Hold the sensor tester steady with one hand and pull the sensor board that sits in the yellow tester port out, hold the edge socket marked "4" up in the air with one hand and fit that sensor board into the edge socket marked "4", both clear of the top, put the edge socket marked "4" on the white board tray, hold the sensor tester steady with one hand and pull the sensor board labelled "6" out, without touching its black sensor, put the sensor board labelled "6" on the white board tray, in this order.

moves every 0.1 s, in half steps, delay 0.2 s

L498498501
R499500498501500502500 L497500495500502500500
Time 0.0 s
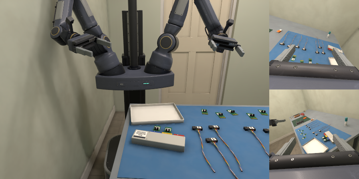C521 R467525432586522455451518415110e417450507 L603533447486527405403479508110e576449520

R499500491505502504500 L489504483499508498500
R499504477510502508500 L478510464501516497500
R500510461515504512500 L464514442501526494500
R501516451520506515500 L453520426501532494500
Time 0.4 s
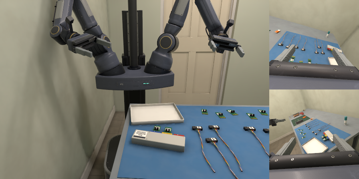C521 R467525430585526455449520416110e417450507 L600534444481527406403480514110e578450519

R503518447524508518460 L445524419500538493460
R506520445522510519460 L443526415502540492460
R510522447521512517460 L441526416501540490469
R514524449518514517460 L442526421501540490500
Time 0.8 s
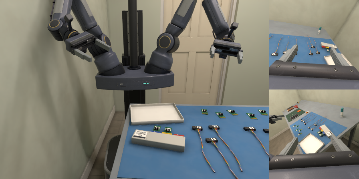C521 R468529419579543456443526422082e417451502 L590539427459530414409484538082e589455511

R518526452518514517463 L441528424502540489500
R522528454516516516500 L441530426502540489500
R524530457513518515500 L440530429502538489500
R529532461512520514500 L441530434502538489500
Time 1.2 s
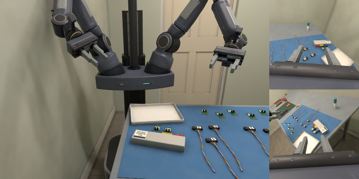C521 R472535408569557455433529432031e418452494 L578545411439534429422490562065e597463497

R533536463510522515500 L442532435501538487500
R537538465507524514500 L443534440501538487500
R539538469506524513500 L443534444500538486500
R543540474502526511500 L444534449500538486500
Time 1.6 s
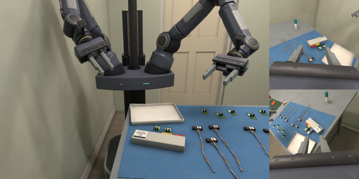C521 R479542400556567450420526445031e423453485 L566552397425541449442495581065e599472481

R549544477501528512500 L442534450502536484500
R554548480501528512500 L444536453502536484500
R557548481498530511500 L445536457502536484500
R559552484495532511500 L447538461500536486500
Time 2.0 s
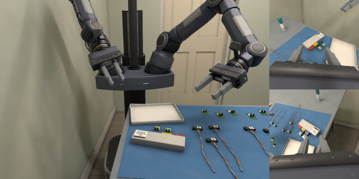C521 R489551394540571443410520461031e436454476 L555559386418550470465499594065e594482465

R564554488492532510500 L444538463499534484500
R569556492491534511500e616536458 L446540466499534484500
R572556495488536511500e629544466 L447538471500532483500
R577558499486536512500e639554474 L446540474499532481500
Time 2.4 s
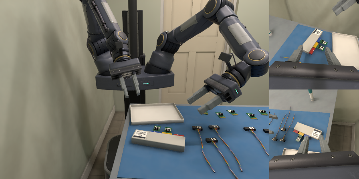C521 R502562391521571433402512482031e456459467 L544567378419558491489501599065e585493451

R579558502485536510500e639568481 L447540475498532482500
R578558505485536510500 L451540480499532484500
R580558509482538509500 L454538485499530484500
R570552511484534508500 L457532490499524484500
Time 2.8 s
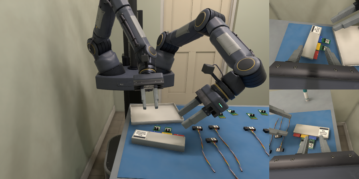C521 R518575391497565424400504507031e484472463 L534576373427568509513501599065e572506440

R558544511486528507500 L464526493498520487500
R537528509492518506500 L476518497499514491500
R519514507495510503500 L487510499
R505502504
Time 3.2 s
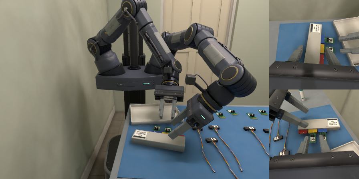C521 R530584393478557421404500527031e502488464 L527582371435574518527500596065e562518436

hold
hold
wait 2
L498498504
L496496505
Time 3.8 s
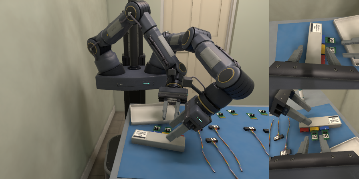C521 R531585393476556421404500528031e503489464 L527582370436574519528500596065e561519435

R497496502
L496496505
hold
R498500501
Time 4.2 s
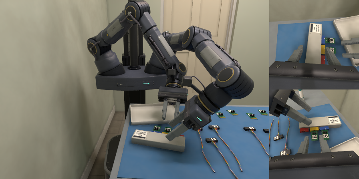C521 R531584393477556421404500528031e503489464 L527582371436574519528500596065e562518436

R497502499 L498500504
R496512498 L493512504
R494522494 L486522507
R491528487 L481528511
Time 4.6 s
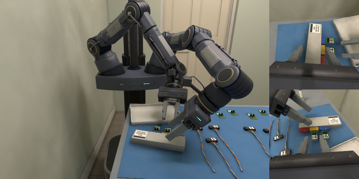C521 R531585393477556421404500528031e503490464 L526583371436574519528500596065e562518436

R489526481 L480524509
R491520480 L486518507
R493514483 L489510505
R496506491
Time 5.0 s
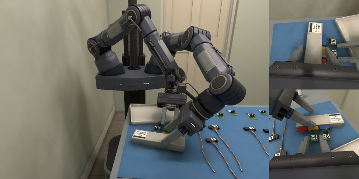C521 R529591389476556421404500528031e504494461 L523588372436574519528500596065e561518435

hold
hold
R498498501500500500470 L499498503500502500460
L499498503500502500460
L498498504500500500460
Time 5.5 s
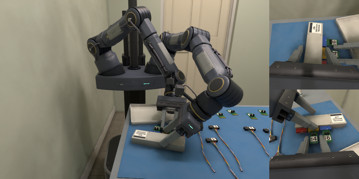C521 R529592388477556421404500528031e504496460 L522589372436574519528500596065e560519435

L498498504
L498498504500500500460
L498498504500500500490
L498498504500500500490
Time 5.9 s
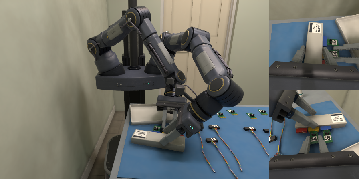C521 R529592388476556421404499528023e504496460 L522589372436574519528500596052e560519435

L498498504500500500490
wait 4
R498498504
R498498508
R502498513
R503498519
R507498524 L499498498
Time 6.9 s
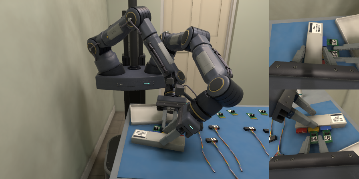C521 R529592388477556421404500528023e504495460 L522589373436574520528499596051e560518435

R507498529
R507498524
R501498512
R499500506
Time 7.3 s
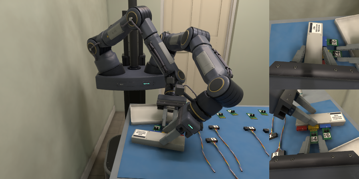C521 R530592392477556421404500528023e505495462 L522589372435574519528500596051e560519435

L498498501499500498514
hold
hold
hold
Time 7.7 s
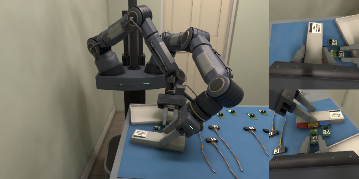C521 R530592393476556421404500528023e505495462 L522589372436574519529500596051e560519435

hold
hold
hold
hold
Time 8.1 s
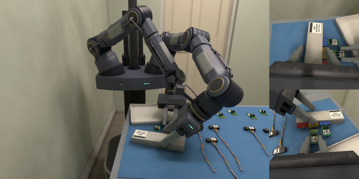C521 R530592393476556421404499528023e505495462 L522589372436574519528500596065e560519435

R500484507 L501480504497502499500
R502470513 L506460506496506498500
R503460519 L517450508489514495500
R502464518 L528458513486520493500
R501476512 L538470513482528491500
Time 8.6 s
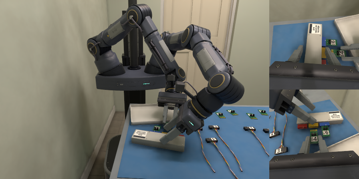C521 R531588394477556421404500528024e504491464 L524584372437575519531502595065e561513436

R496488505 L543480514481532489500
R492496503 L545486513481534489500
R491496501 L545488513481534489500
R489494502 L546492510482536488500
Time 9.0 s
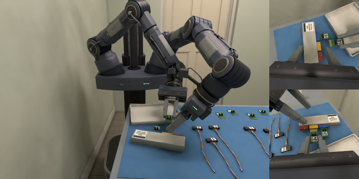C521 R531584396477556421404500528023e503488465 L532579375446582521550511586065e562506438

R488494501 L544494509482538488478
R488494501 L544496509484538487500
R488496501 L544498509487536487500
R488494501 L545500506487536487500
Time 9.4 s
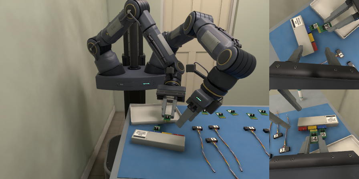C521 R529583396477556421404499528023e502487465 L541577376458588522571516569065e563503439

R488494501 L541504504489536488500
R489494502 L538508503491536487500
R489496502 L537512502494534487500
R488496501 L536514500494534487500
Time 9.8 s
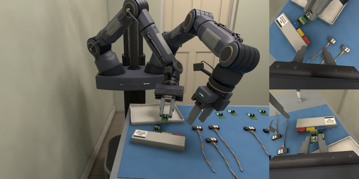C521 R527583396477556421404500528023e501485465 L550578377472593523587515547043e563503439

R488494501e501496504 L533516499497532488500
R488494501 L529518497498532487500
R489494502 L528518495501530487500
R491496501 L522518497502524489500
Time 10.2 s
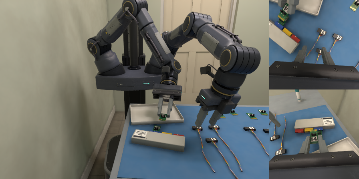C521 R525582396477556421404500528023e501484466 L558581376486596525597508525043e561507438

R494496502 L515516497502518492500
L509508499501510494500
R497498502 L504504502499504496500
hold
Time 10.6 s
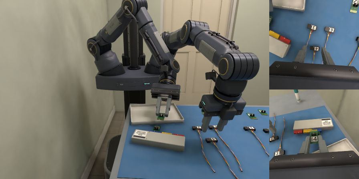C521 R524581396476556421404499528023e500483466 L562585375496596528600501509043e559514436

hold
hold
L499508498
L499522496
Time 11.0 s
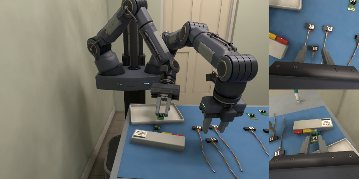C521 R524581396476556421404499528023e500483466 L563585375498596528600500508043e559513436

L499534498
L498534504
L497528507
L497518507
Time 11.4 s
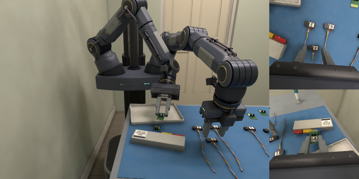C521 R524581396476556421404499528023e500483466 L563590374498596528600500508043e558519435

L499508506
hold
hold
L497496502500500500460
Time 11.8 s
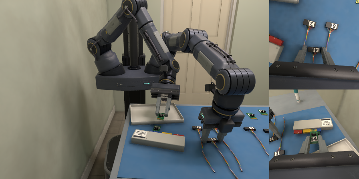C521 R524581396476556421404499528023e500483466 L563594375498596528600500508043e559519435

L497496502500500500460
L498498504500500500460
L499498503500500500462
hold
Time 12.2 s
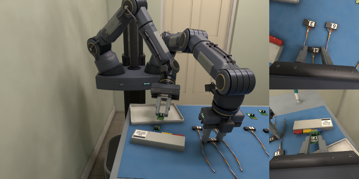C521 R524581396476556421404499528023e500483466 L563594375498596528600500508035e558519435

hold
L498498504
hold
hold
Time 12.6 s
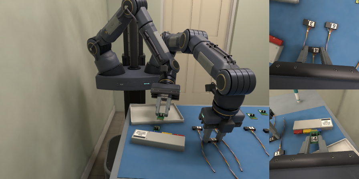C521 R524581396476556421404499528023e500483466 L563594375498596528600500508035e558520435

hold
R506490506500496500500 L498484504
R516482509500490500500 L498462504
R533466517499482498500 L496428505
R547452524499474498500 L494402509
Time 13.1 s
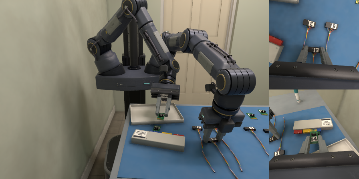C521 R525580396478556420404499526023e500482467 L563592375498596528600500508035e558517435

R558442529500470500500 L485388520500496500500
R562438531500466500500 L475386534500494500500
R564436531500464500500 L463396549500490500500
R566434530502464499500 L455412559500488500500
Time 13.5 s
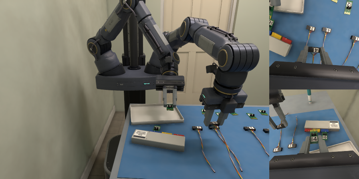C521 R535571401493556418400500509023e496474472 L561573377497596527600500510035e558500439

R553448522502472499500 L461444550503490501500
R540462509500480500500 L473470535503494501500
R525480490500488500500 L486490519
R513490477 L494496509500498500500
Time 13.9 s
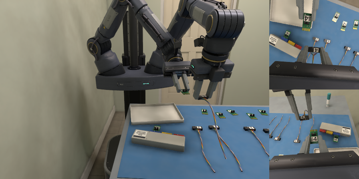C521 R547559406511557418401500486023e492468475 L554558387495596527599500516035e557483448

R505496472499498498500
R502496474
R500498483
R499498491
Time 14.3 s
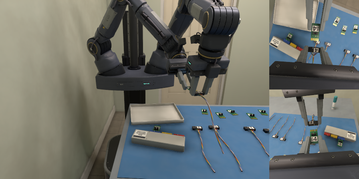C521 R550558401515557419402500482023e491469473 L553557388495596528598500518035e557482448

R499500498
hold
hold
hold
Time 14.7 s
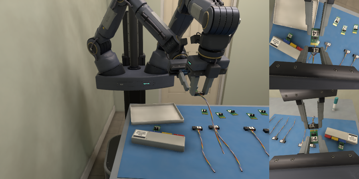C521 R551558399515556419402500482023e491470472 L553557388495596528598500518035e558482448

hold
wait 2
R498496501
R500494500
R501494497
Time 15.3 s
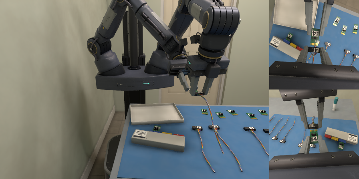C521 R551558399515556419402500482023e491470472 L553557388495596528598500518035e557482448

R500496493
R499498491
R499498491
R498498494500500500500
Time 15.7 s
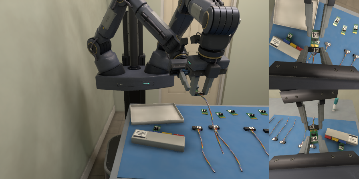C521 R551557398515557419402500482023e491470471 L553557388495596528598500518035e557482448

hold
hold
R499498496
R500498493
R499498488
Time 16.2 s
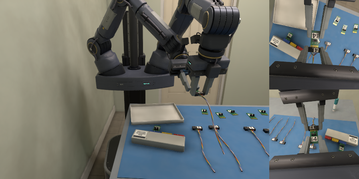C521 R551557397515557419402500482023e491471471 L553557388495596527598500518035e557482448

R500498486
R499498484
R500498483
R499498484
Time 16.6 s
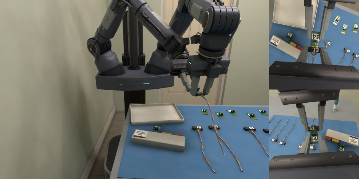C521 R552557396515557419402500482023e491471470 L553557387495596526598500518035e557482448

hold
R498498489
hold
hold
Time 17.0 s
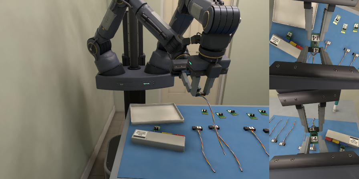C521 R552557395515557419402500482023e491472469 L553557387495597526598500518035e557482449

R497498492
R496498498
R496498505
R495498511
R497498509
R496498508
R497498507 L498500501
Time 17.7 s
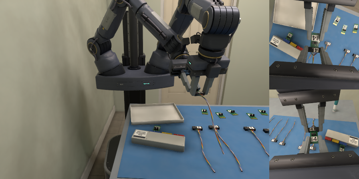C521 R551557396515557419402500482023e491471470 L553557388495596528598500518035e557482448

hold
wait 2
R498498501
hold
hold
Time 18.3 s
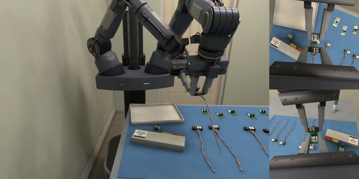C521 R551557396515557419402500482023e491471470 L553557388495596528598500518035e557482448

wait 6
R498498501500500500513
hold
hold
hold
hold
hold
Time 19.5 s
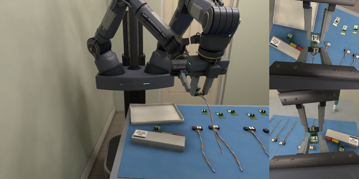C521 R551557396515557419402500482036e491471470 L553558388495596528598500518035e557482448

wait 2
R496496512
R492490532
R482482546
R467476544
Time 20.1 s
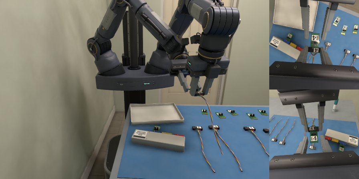C521 R551557399515557419402500482036e490470471 L553558388495596528598500518035e557482448

R442474525 L494498506500498500500
R412472494502502499500 L489498509500494500500
R392472472 L481498518499488498500
R386474463502502499500 L471498529499482498500
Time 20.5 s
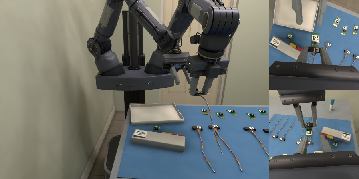C521 R540552403515557419402500482036e482462475 L552558389494596528598500519035e557482449

R384480460 L463498542500476500500
R383486456499502498500 L455498552500468500500
R388494452 L447500557500462500500
R399502454500500500500 L444500560498460501500
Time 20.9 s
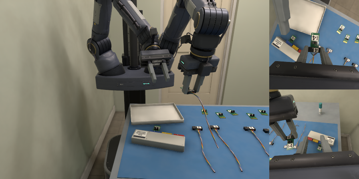C521 R517548394514557419401501483036e465457474 L545558396490596526594500535035e557474455

R407510452501500502495 L441500563498460501500
R421518454 L442498561500460500500
R435524457498498501500e472518468 L444498560500460500500
R452526465e479520468 L445500558500460500500
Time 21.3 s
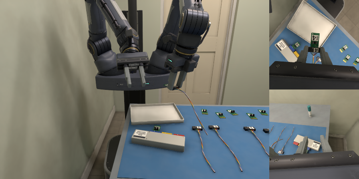C521 R498550384514557419401501483036e454457470 L533558408483596522580500560035e555465464

R472520476 L449500556500464500500
R484512487 L454500553500468500500
R494504494 L465498541500474500500
L479498526500484500500
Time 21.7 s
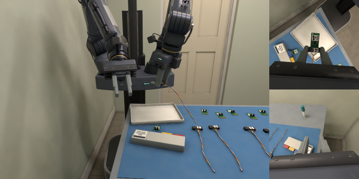C521 R491554379515557419402500482031e450460465 L523558419479596516561500579035e553458473

L487498513500492500500
hold
hold
hold
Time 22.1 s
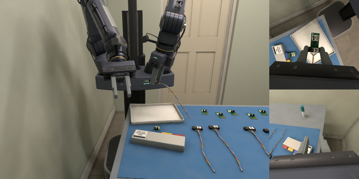C521 R491554378515557419402501482031e450461464 L520558423478596515555500584035e552456475

hold
hold
R501498504
L501500502
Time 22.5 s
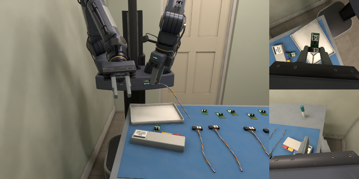C521 R491554378515557419402501482031e450461464 L520558423477596515555500583035e552456475

hold
R501500502
hold
hold
L498508504
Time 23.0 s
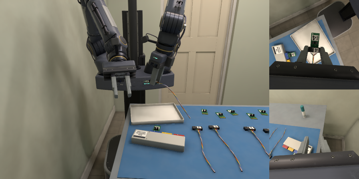C521 R491555379515557419402501482031e450461464 L520559423477596515555500583035e552457475

L494520506
L487540509
L482558512
L478576517
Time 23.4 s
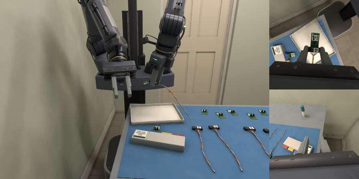C521 R491555378515557419402501482031e450461464 L519561423478596515555500583035e551458473

L478586517
L476586518
L478578517
L483564514
